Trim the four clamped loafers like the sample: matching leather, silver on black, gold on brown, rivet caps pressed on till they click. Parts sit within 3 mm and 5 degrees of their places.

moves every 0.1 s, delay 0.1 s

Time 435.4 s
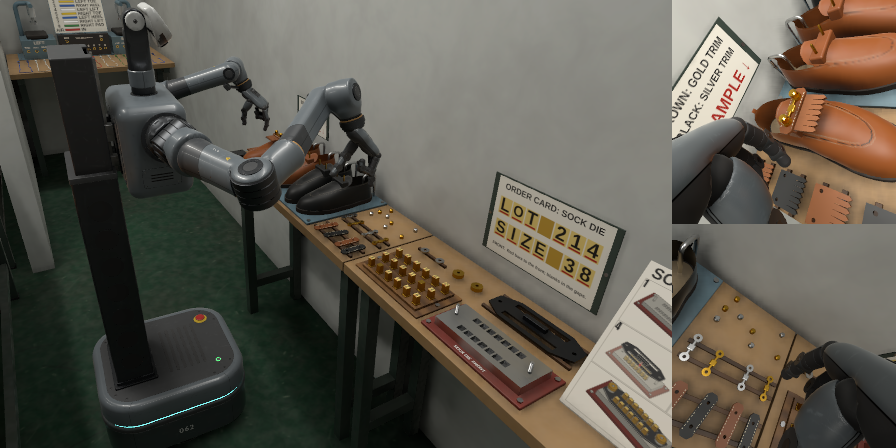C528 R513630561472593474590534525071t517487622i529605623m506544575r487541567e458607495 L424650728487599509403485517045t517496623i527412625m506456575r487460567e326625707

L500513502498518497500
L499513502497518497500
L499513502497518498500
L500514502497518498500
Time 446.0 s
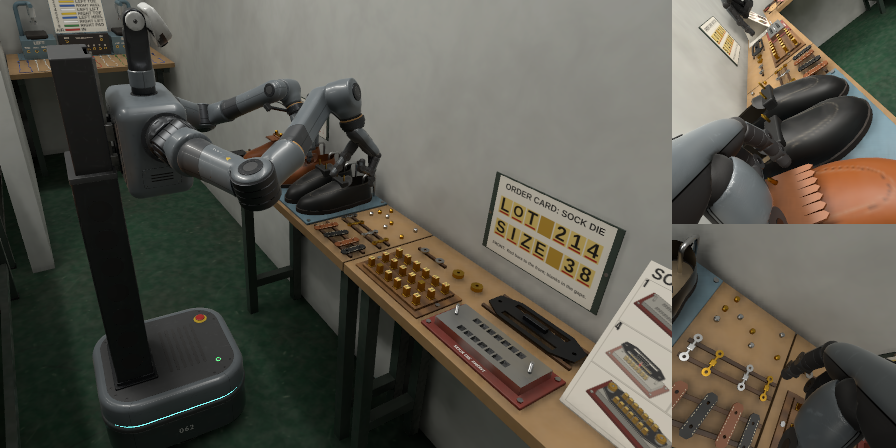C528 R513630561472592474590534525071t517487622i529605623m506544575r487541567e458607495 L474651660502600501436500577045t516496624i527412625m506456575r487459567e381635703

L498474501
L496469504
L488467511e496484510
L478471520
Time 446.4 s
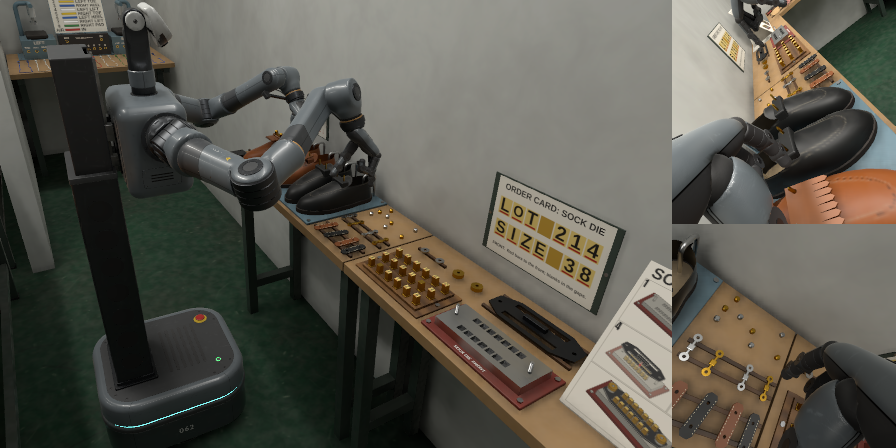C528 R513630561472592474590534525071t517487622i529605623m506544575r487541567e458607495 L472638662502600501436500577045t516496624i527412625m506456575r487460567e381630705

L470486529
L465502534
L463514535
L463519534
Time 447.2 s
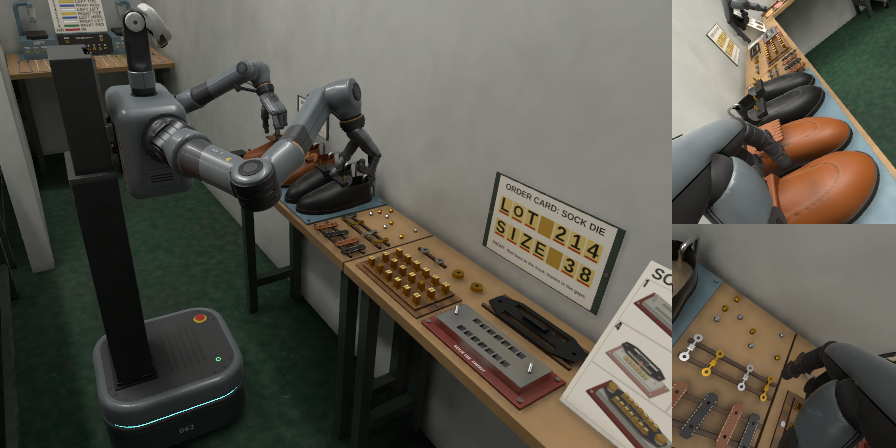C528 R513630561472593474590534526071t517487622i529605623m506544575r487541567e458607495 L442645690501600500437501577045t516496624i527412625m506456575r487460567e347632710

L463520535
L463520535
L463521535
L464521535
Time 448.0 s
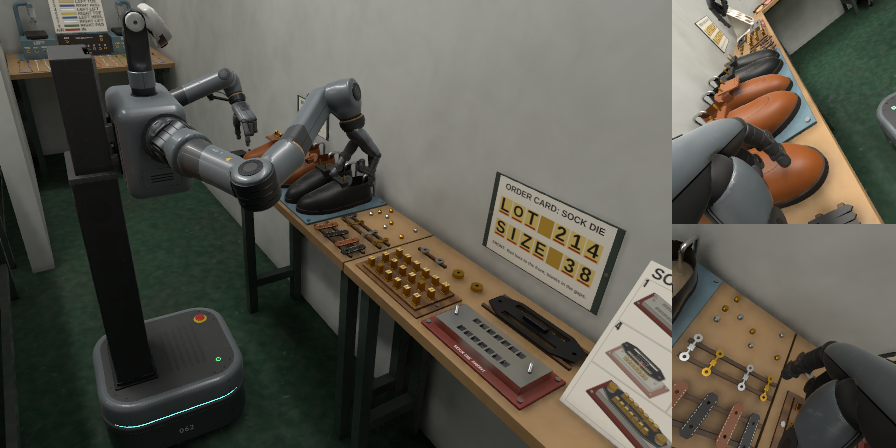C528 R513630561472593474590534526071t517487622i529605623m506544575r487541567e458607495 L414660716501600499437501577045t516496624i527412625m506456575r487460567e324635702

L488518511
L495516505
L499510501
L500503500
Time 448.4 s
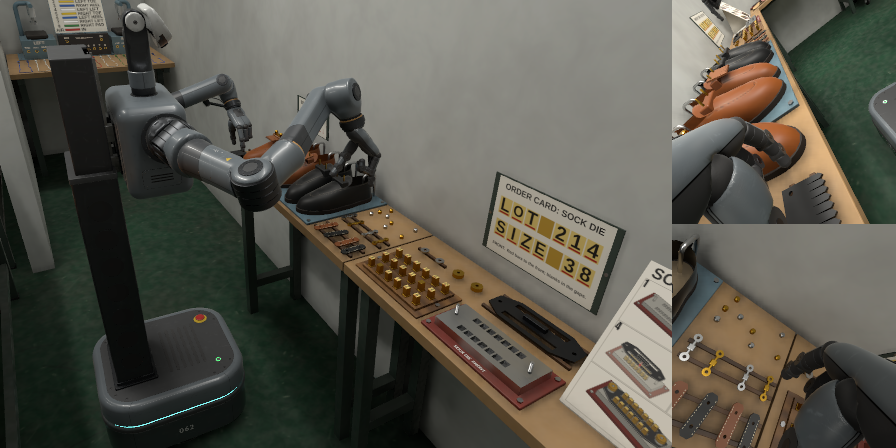C528 R513630561472592474590534525071t517487622i529605623m506544575r487541567e458607495 L409668720500600499437501577045t516496624i527412625m506456575r487460567e321636700

hold
hold
L500505500501500500500
L500510500
L500513500
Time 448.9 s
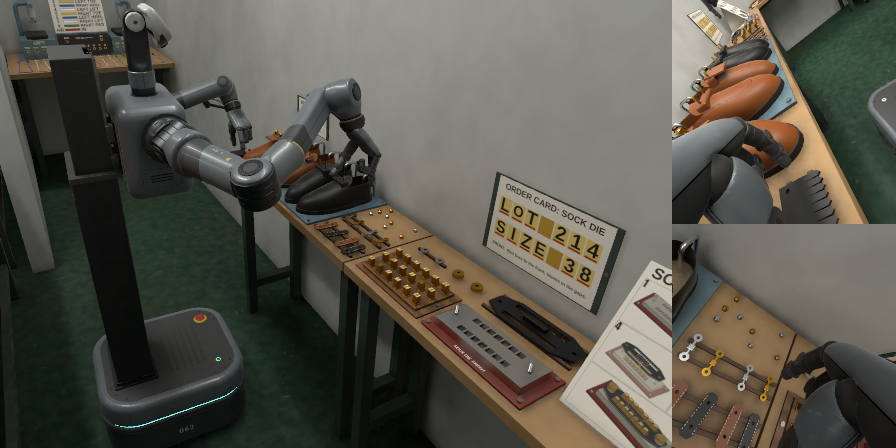C528 R513630561472592474590534525071t517487622i529605623m506544575r487541567e458607495 L409670720500600500437500577045t516496624i527412625m506456575r487460567e320637699

L500512500
L500510500
L500507500
hold
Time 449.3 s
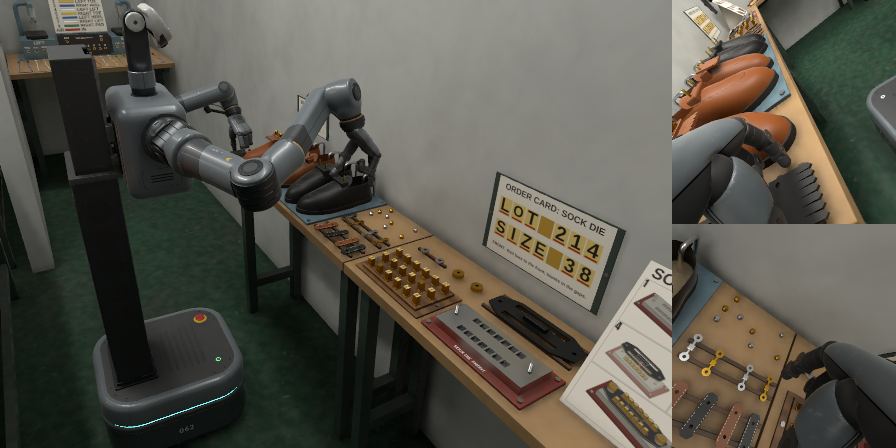C528 R513630561472592474590534525071t517487622i529605623m506544575r487541567e458607495 L409674720500600500437500578045t516496624i527412625m506456575r487460567e320638699

hold
hold
Lt500497500i499505500
hold
hold
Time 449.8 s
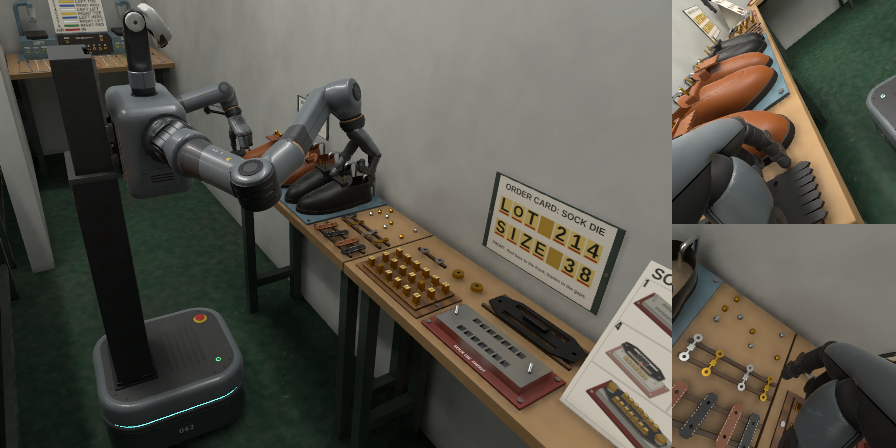C528 R513630561472592474590534525071t517487622i529605623m506544575r487541567e458607495 L409674720500600500437500577043t516495624i527415625m506456575r487460567e320638699

Lt500497500i499505500
hold
Li499505500
Lt500498500i499505500
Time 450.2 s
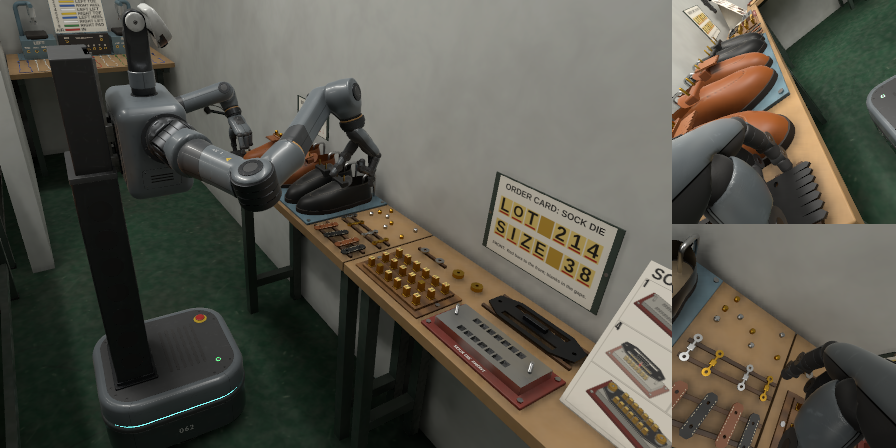C528 R513630561472593474590534525071t517487622i529605623m506544575r487541567e458607495 L409674720500600500437500577037t517491624i526421625m506456575r487460567e320638699

Lt500498500i499505500
Lt500501500i500501500
Lt501493500i500507499m500500499r500500499
Lt501485499i499514497m500500497r500500497
Lt501480498i498519496
Lm500500497r500500497
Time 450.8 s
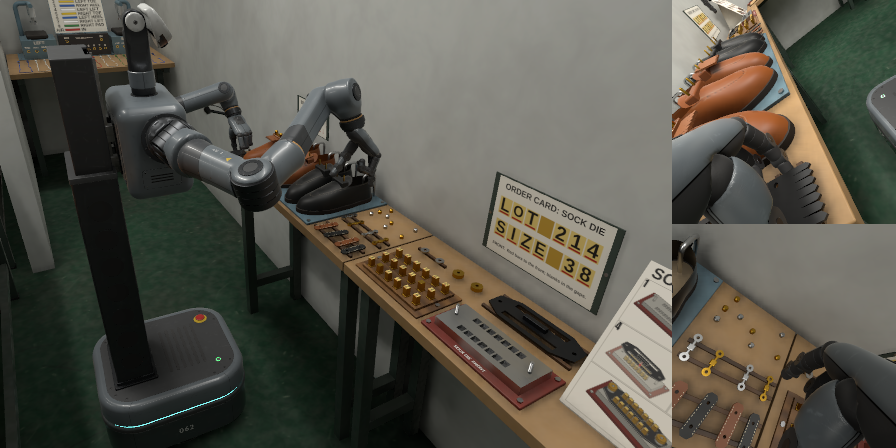C528 R513630561472592474590534525071t517487622i529605623m506544575r487541567e458607495 L409674720500600500437500577034t516490624i526424625m506456573r487459565e320638699

Lt503479498i499520496m500500497r500500497
Lm500500497r500500497
Lm500500497r500500497
Lm500500497r500500497
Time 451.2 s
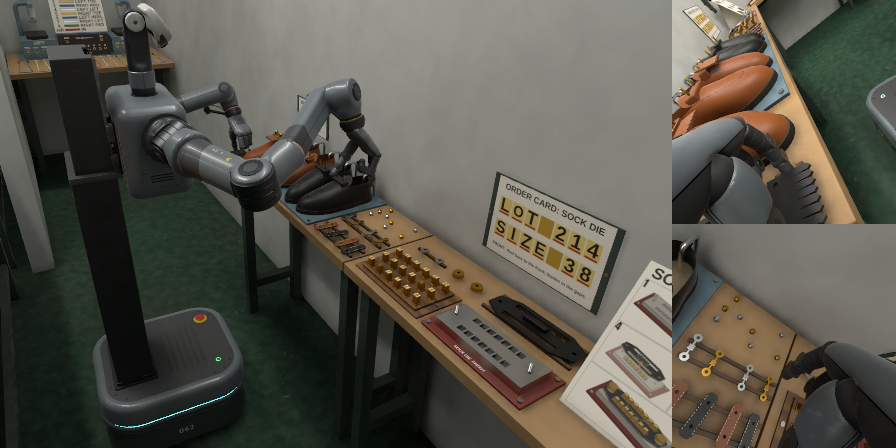C528 R513630561472592474590534525071t517487622i529605623m506544575r487541567e458607495 L409674720500600500437500577033t515490624i526424625m506456569r487459561e320638699

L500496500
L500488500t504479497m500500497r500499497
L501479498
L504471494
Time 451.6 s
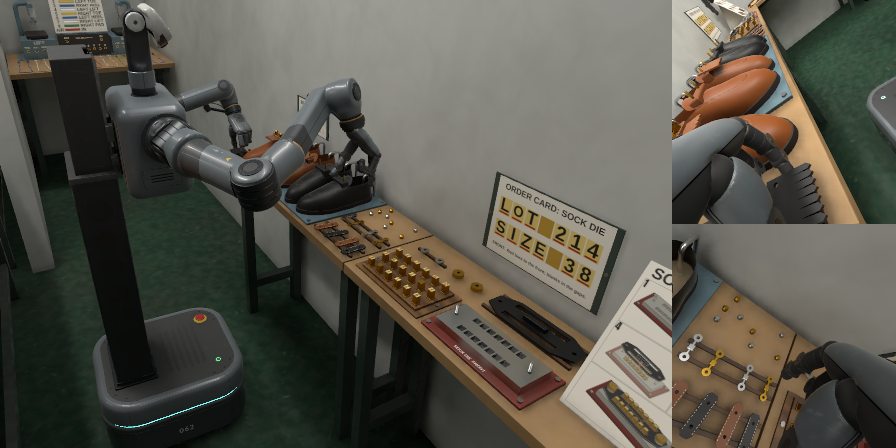C528 R513630561472592474590534525071t517487622i529605623m506544575r487541567e458607495 L409670719500600500437500577033t515489624i526424625m506456565r487459557e320637699

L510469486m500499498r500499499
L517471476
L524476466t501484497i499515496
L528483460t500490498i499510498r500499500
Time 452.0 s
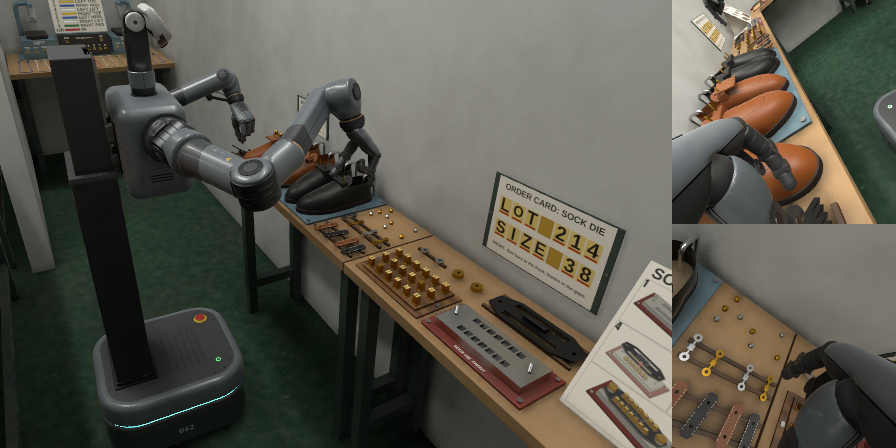C528 R513630561472592474590534525071t517487622i529605623m506544575r487541567e458607495 L415658712500600501437499577005t518470621i525443621m506455564r486458557e323635702

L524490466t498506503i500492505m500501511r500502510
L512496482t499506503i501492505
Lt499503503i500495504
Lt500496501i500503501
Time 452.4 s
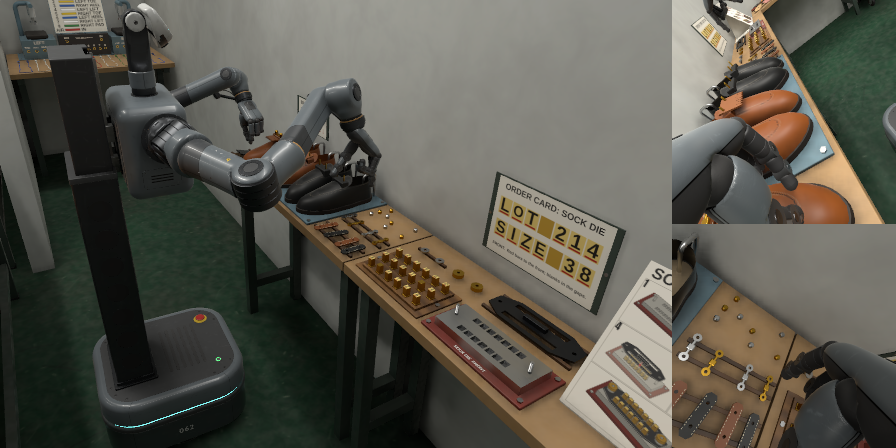C528 R513630561472592474590534525071t517487622i529605623m506544575r487541567e458607495 L423655701499600501437499577006t517471623i525440625m506456573r487460565e328634704

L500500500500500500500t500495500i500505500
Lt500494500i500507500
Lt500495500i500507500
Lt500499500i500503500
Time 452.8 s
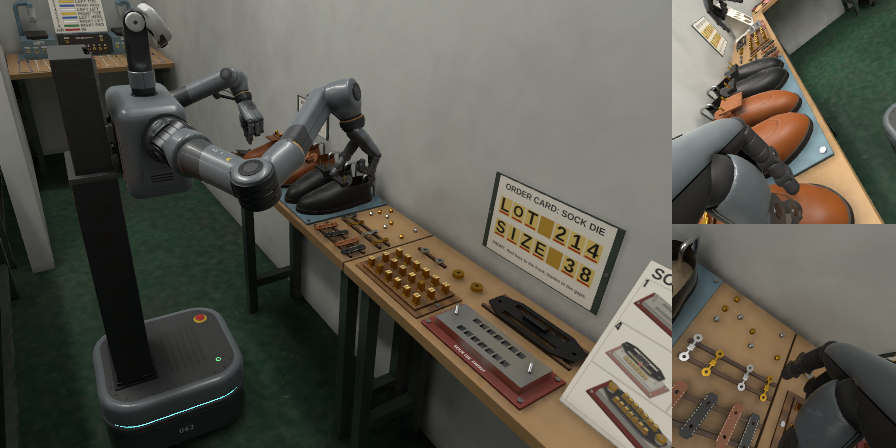C528 R513630561472592474590534526071t517487622i529605623m506544575r487541567e458607495 L423655701499600501437499577000t517464624i524447626m506456575r487460566e328634704

Lt500506500i501488500
Lt500513500i502483500
Lt500517500i502478500
Lt500518500i502481499
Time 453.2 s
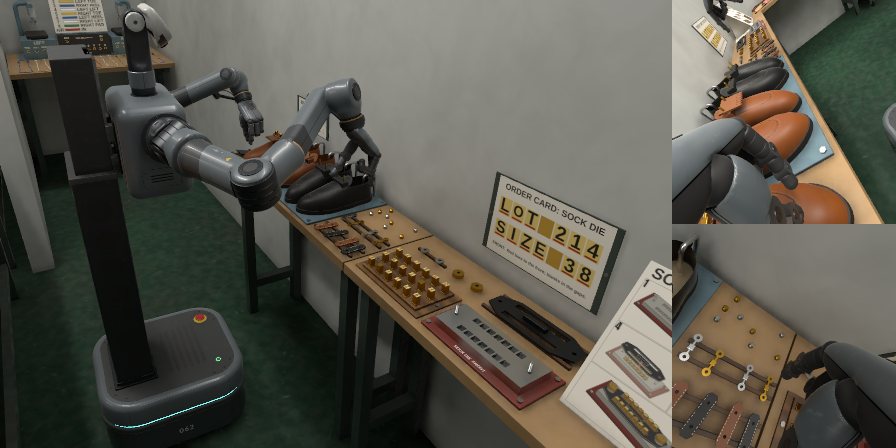C528 R513630561472592474590534525071t517487622i529605623m506544575r487541567e458607495 L423655701499600501437499577014t517475624i525432625m506456575r487460566e328634704

Lt500518500i502482500
Lt500515500i502486500
hold
hold
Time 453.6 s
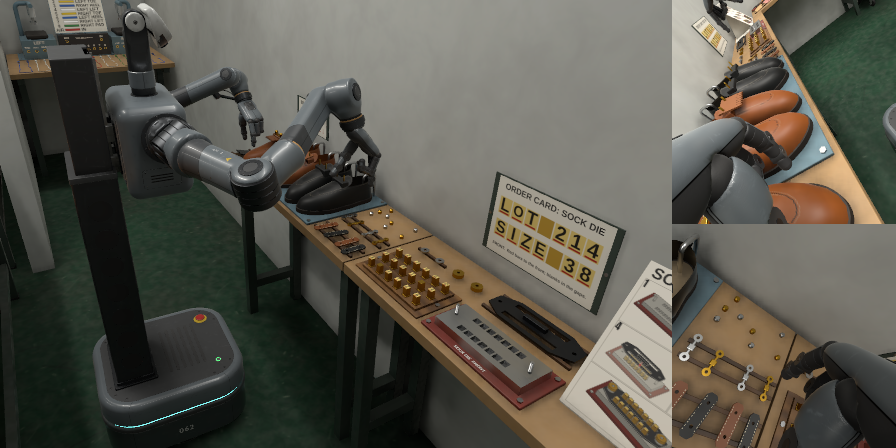C528 R513630561472592474590534525071t517487622i529605623m506544575r487541567e458607495 L423655701499600501437499577041t517493624i527414626m506456575r487460566e328634704

hold
hold
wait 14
L500495500
L500488500
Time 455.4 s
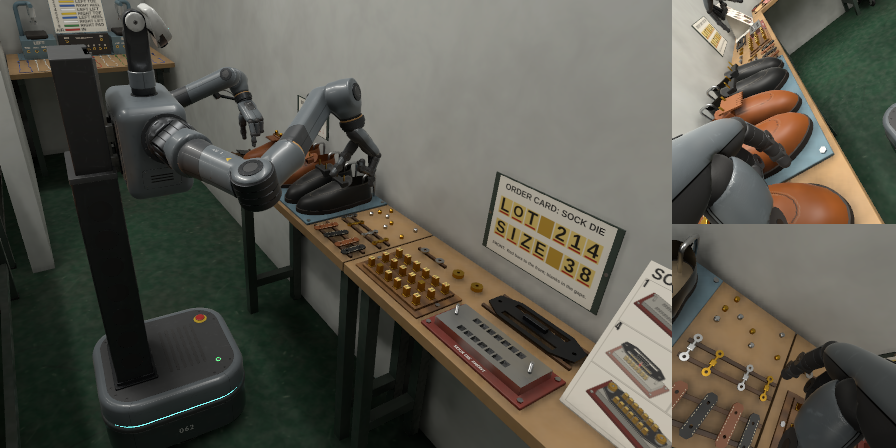C528 R513630561472592474590534525071t517487622i529605623m506544575r487541567e458607495 L423654701499600501437499577045t517495624i527412625m506456575r487460566e328634705

L499483500
L499482500
L500487500
hold
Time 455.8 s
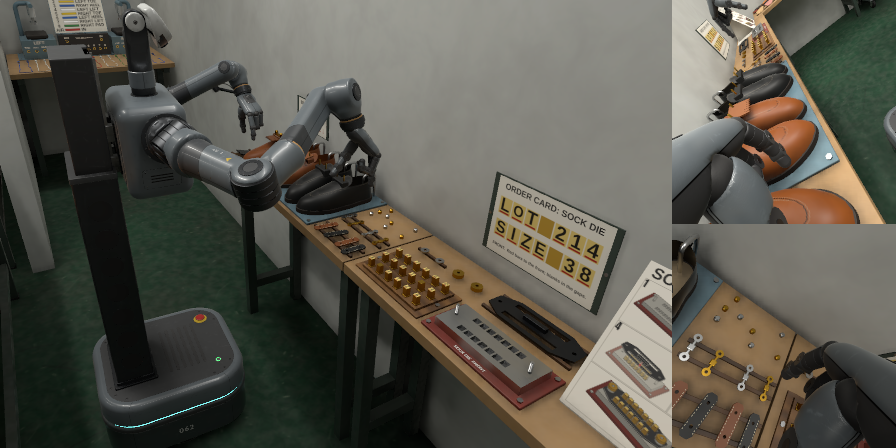C528 R513630561472593474590534525071t517487622i529605623m506544575r487541567e458607495 L423647701500600501437499577045t517495624i527412625m506456575r487460566e330632706

hold
L498504506i500499500
L496509514t500499500
L493515522t500494500i500504500m500500499r500500499
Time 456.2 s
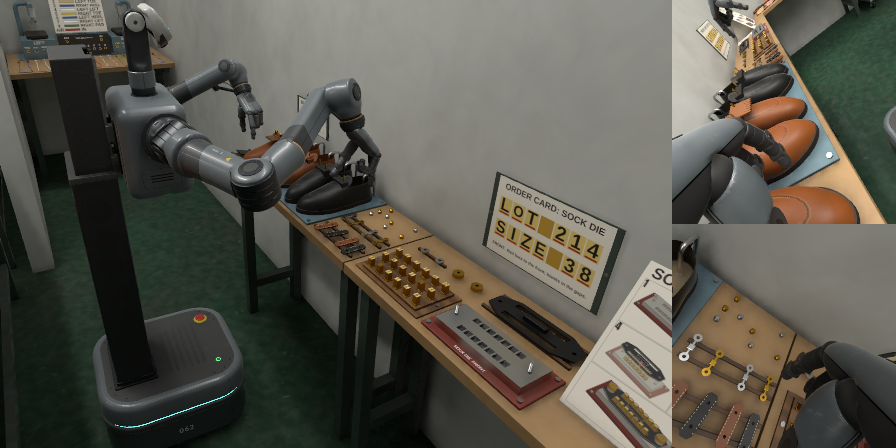C528 R513630561472593474590534526071t517487622i529605623m506544575r487541567e458607495 L422649703499600501437499577045t517495624i527411625m506456575r487460566e329632706

L492519527t500499500i500500499m500500501r500500501
L490522532t500499500i500501500r500500501
L489524535500500500500t500491500i499508500m500500499r500500499
L491524531t500498500i500504500m500500499r500500499
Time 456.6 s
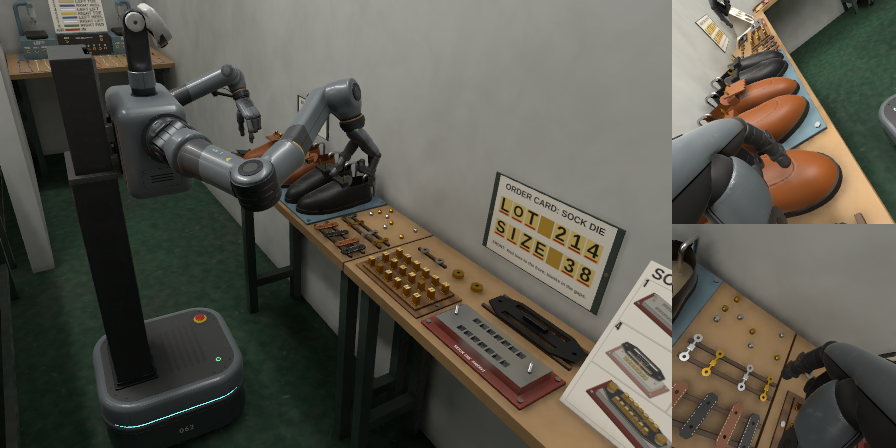C528 R513630561472593474590534526071t517487622i529605623m506544575r487541567e458607495 L418657715500600500437499577042t517493624i527413625m506456575r487460567e328634704

L493523523500500500500t500492500i499510500m500500497r500500498
L496520513t500506500i501496500m500500501r500500501
L498516505
L499509501
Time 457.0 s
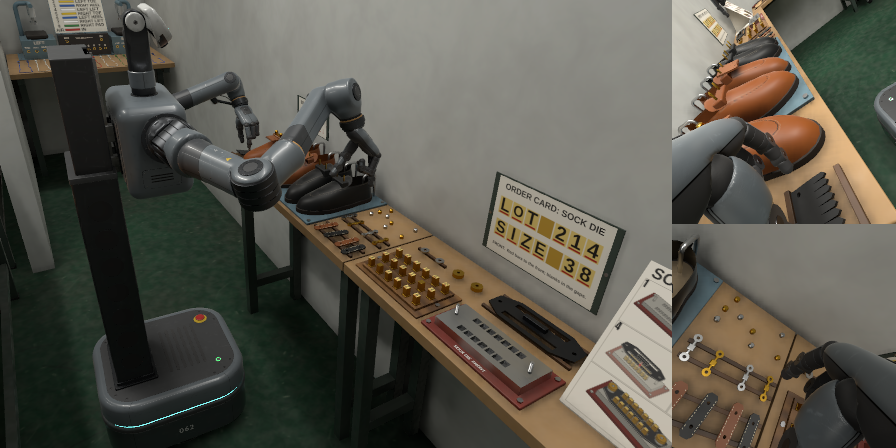C528 R513630561472592474590534525071t517487622i529605623m506544575r487541567e458607495 L416666723500600500437500578035t517489624i527418625m506456574r487460566e328636703

hold
hold
hold
L505498503
L510497507
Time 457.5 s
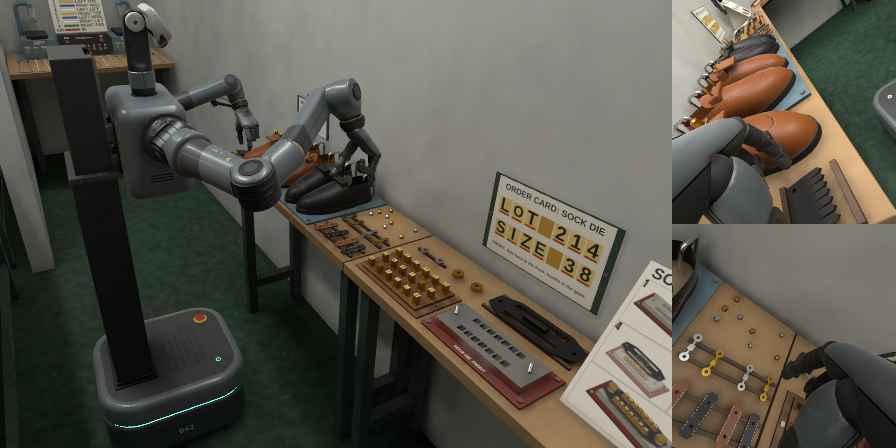C528 R513630561472592474590534525071t517487622i529605623m506544575r487541567e458607495 L416668723500600500437500578042t517494624i527415625m506456575r487460567e327636703

L515495511
L517494513
L518494513
L517495512
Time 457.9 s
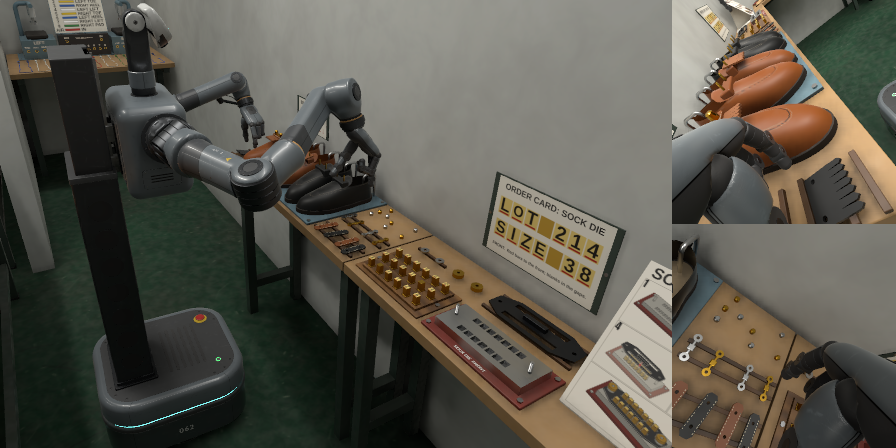C528 R513630561473593474590534526071t517487622i529605623m506544575r487541567e458607495 L422666728500600500437500578042t517494624i527415625m506456575r487460567e336635707

L513496510
L509497507
L505498504
hold
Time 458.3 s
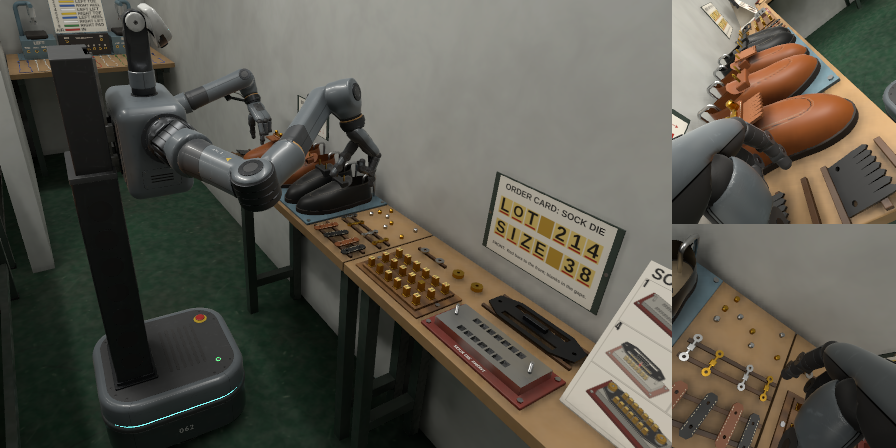C528 R513630561472592474590534525071t517487622i529605623m506544575r487541567e458607495 L427664732500600500437500578042t517494624i527415625m506456575r487460567e342634708

hold
hold
L495501496499500501500t500499500i500501500
L490502492498500503500t500493500i499506500m500500498r500500499
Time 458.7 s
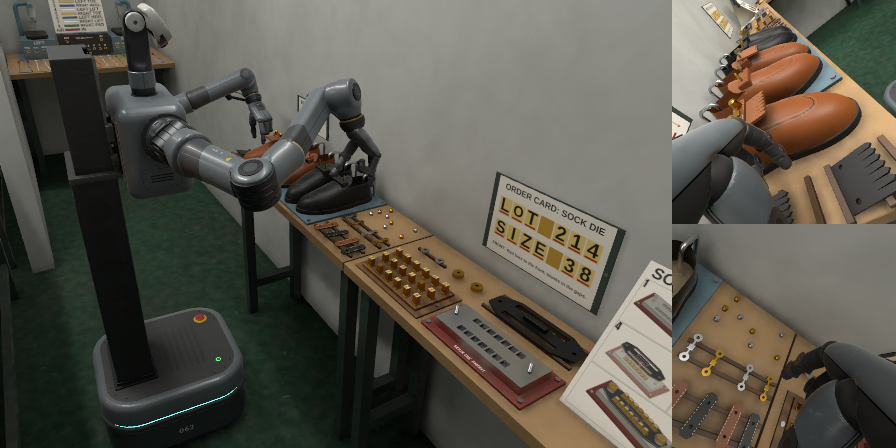C528 R513630561472592474590534525071t517487622i529605623m506544575r487541567e458607495 L427664732499600500437500578042t517494624i527415625m506456575r487460567e341634708

L486503489497500505500t500499500i500501500m500500499r500501500
L484503488497501506500i500498500m500500501r500501500
L483504487496501506500m500500501r500500501
L483506487496500506500
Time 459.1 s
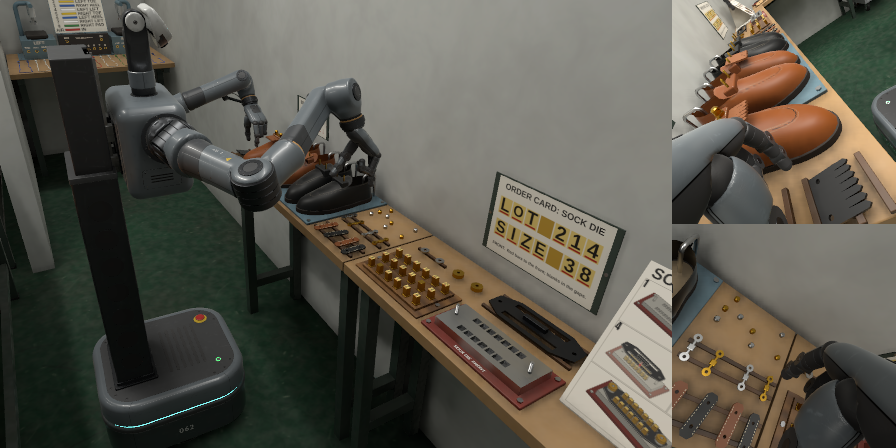C528 R513630561472592474590534525071t517487622i529605623m506544575r487541567e458607495 L420666726491599495438498578040t517492624i527415625m506456575r487460567e337634707

L486510490498500504500
L491513493
L496513497
L499510499
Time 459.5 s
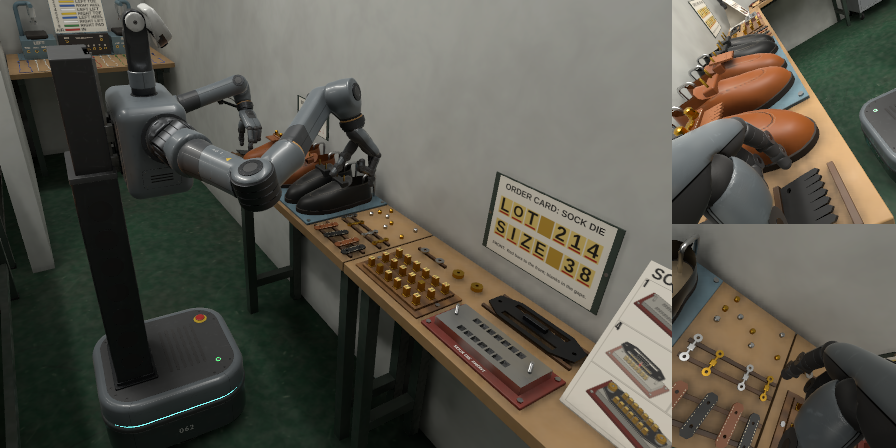C528 R513630561472593474590534525071t517487622i529605623m506544575r487541567e458607495 L416670723488599493438498578041t517493624i527415625m506456575r487460567e333635706

L500506500
hold
hold
hold
L500500500
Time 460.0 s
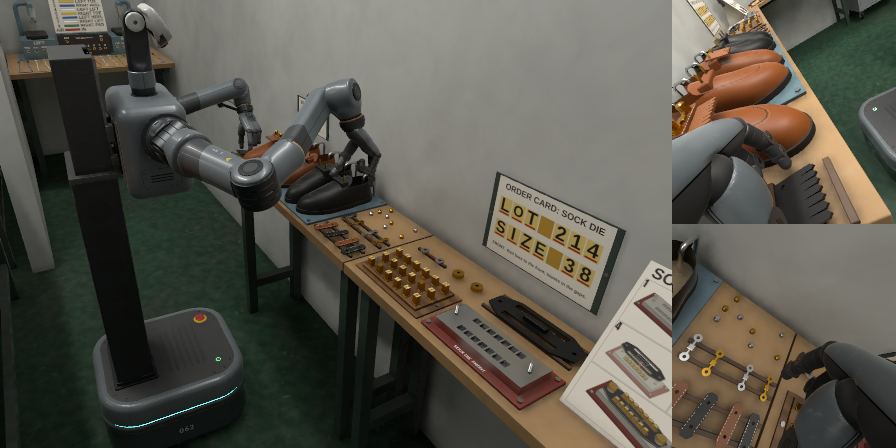C528 R513630561472592474590534525071t517487622i529605623m506544575r487541567e458607495 L416672723488599493438498578041t517493624i527415625m506456575r487460567e333636705

L500502500
L500504500
L500504500
L500504500
L499504500
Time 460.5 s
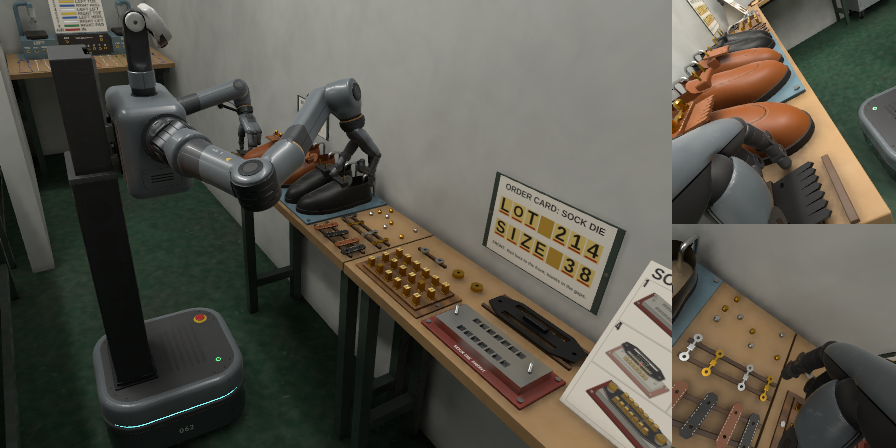C528 R513630561472592474590534525071t517487622i529605623m506544575r487541567e458607495 L416674723488599493438498578041t517493624i527415625m506456575r487460567e333637705

L499504500
hold
L500500500
hold
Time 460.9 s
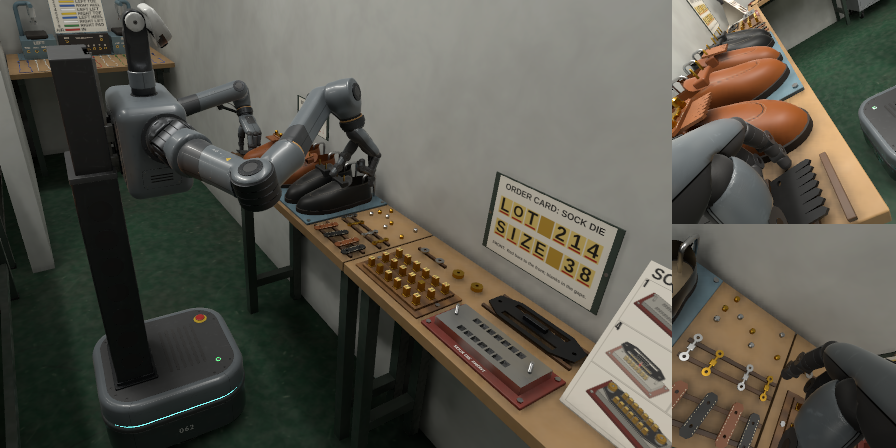C528 R513630561472592474590534525071t517487622i529605623m506544575r487541567e458607495 L415674723488599493438498578041t517493624i527414625m506456575r487460567e333637705

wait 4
Lt500498500i500502500
Lt500496500i500504500
hold
Lt500497500i500504500
Li500504500
Lt500498500i500504500
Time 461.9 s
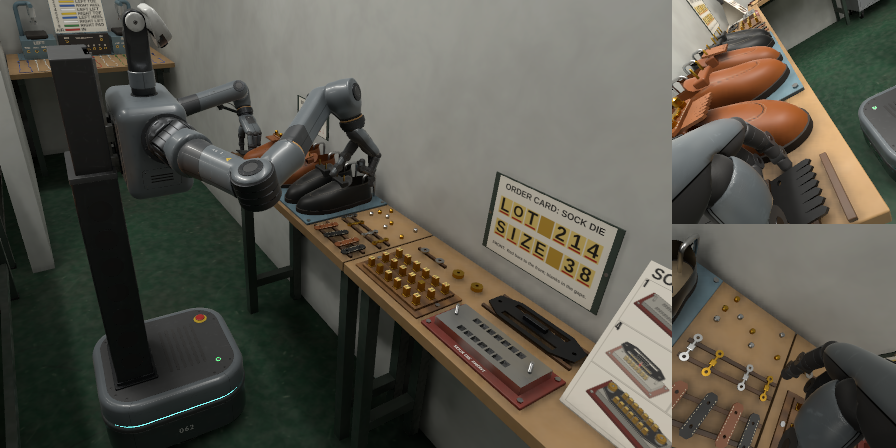C528 R513630561472593474590534525071t517487622i529605623m506544575r487541567e458607495 L415674723488599493438498578035t517489624i527419625m506456575r487460567e333637705

Lt500502500i500500499
Lt500495499i499506499m500500499r500500499
Lt501487498i499513498m500500497r500500497
Lt501480497i498519497
Lt501482498m500500497r500500497
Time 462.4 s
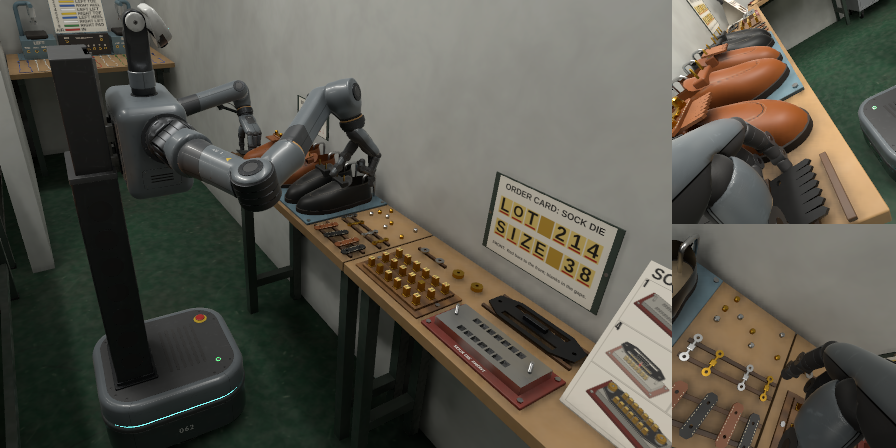C528 R513630561472592474590534525071t517487622i529605623m506544575r487541567e458607495 L415675723488599493438498578033t517487623i527420625m506456573r487460565e333637705

Lt502480497i498521496m500500497r500500497
Lm500500497r500500497
Lm500500497r500500497
Lm500500497r500500497
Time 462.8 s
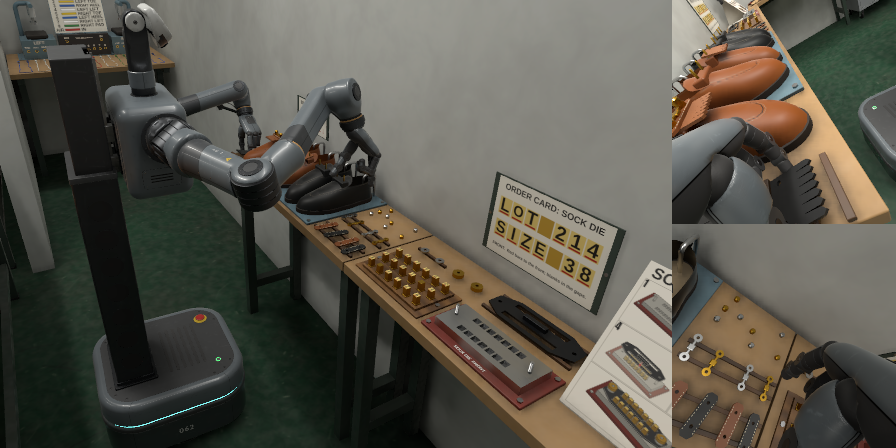C528 R513630561472593474590534526071t517487622i529605623m506544575r487541567e458607495 L415674723488599493438498578032t516487623i526421625m506456569r487460562e333637705

L501498500
L501492500m500500497r500499497
L500484500
L501474498
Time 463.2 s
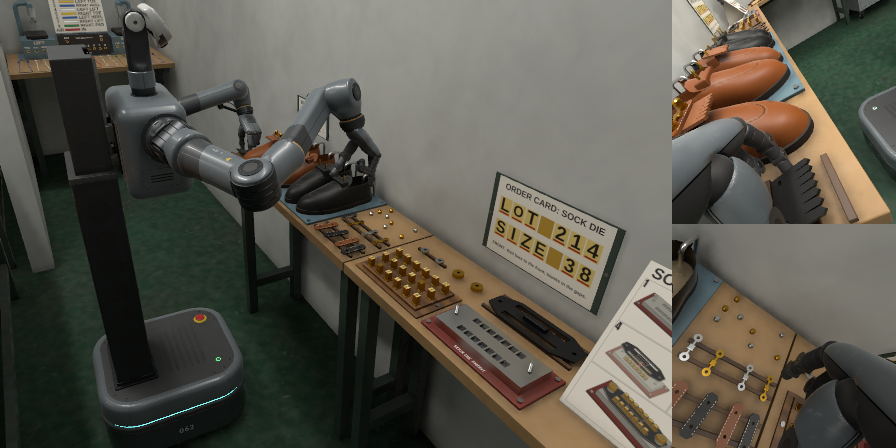C528 R513630561472592474590534525071t517487622i529605623m506544575r487541567e458607495 L416672723488599493438498578032t516487623i526421625m506456566r487459558e333636705

L503467495t504480497m500499498r500499499
L508463487500500499500
L513462479500500498500
L519469469501500498500
